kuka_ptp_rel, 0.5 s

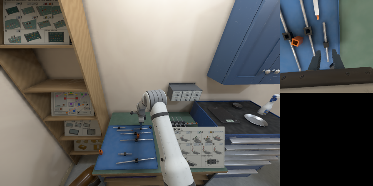R joints -12 51 88 0 41 -77, 653 125 881, 0 0 -100, 100 -2 0, 28. Torso joints 564. Base. Camera 14 148 1619, 86 -2 -51, -2 -100 0

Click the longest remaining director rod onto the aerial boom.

PTP_REL {A1 -0.19, A2 1.65, A3 -0.37, A4 -0.05, A5 -1.18, A6 -0.02}
